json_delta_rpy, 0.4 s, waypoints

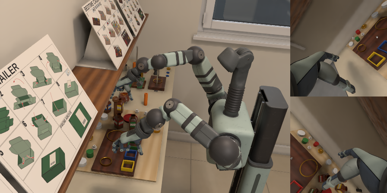R 559 -46 244, 0 0 -100, 100 0 0, 81, tips 13 -11 103, 20 88 105, 5 89 105, -9 33 56. L 462 284 205, -1 0 -100, -100 0 1, 81, tips 13 10 103, 20 -88 105, 5 -89 105, -9 -34 56. Base. Camera 321 1165 977, 9 -86 -51, -99 -14 6

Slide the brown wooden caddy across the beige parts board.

{"right": {"position": {"x": -14.6, "y": 0.7, "z": -24.3}, "rotation": {"roll": 0.1, "pitch": 0.0, "yaw": 0.0}, "grip": 0.71, "thumb": {"thumb_x": 0.2, "thumb_y": 15.9, "thumb_z": 1.1}, "index": {"index_x": -0.1, "index_y": -14.9, "index_z": 0.7}, "middle": {"middle_x": 0.0, "middle_y": -16.2, "middle_z": 0.0}, "ring": {"ring_x": 0.0, "ring_y": 0.3, "ring_z": -1.2}}, "left": {"position": {"x": 5.9, "y": -15.0, "z": -19.7}, "rotation": {"roll": -0.2, "pitch": -0.2, "yaw": -0.5}, "grip": 0.72, "thumb": {"thumb_x": 0.2, "thumb_y": -15.3, "thumb_z": 1.1}, "index": {"index_x": -0.1, "index_y": 14.9, "index_z": 0.7}, "middle": {"middle_x": 0.0, "middle_y": 16.2, "middle_z": 0.0}, "ring": {"ring_x": 0.0, "ring_y": 0.0, "ring_z": 0.2}}, "base": {"forward": 0.1, "left": -0.1, "turn_left": 0.0}}
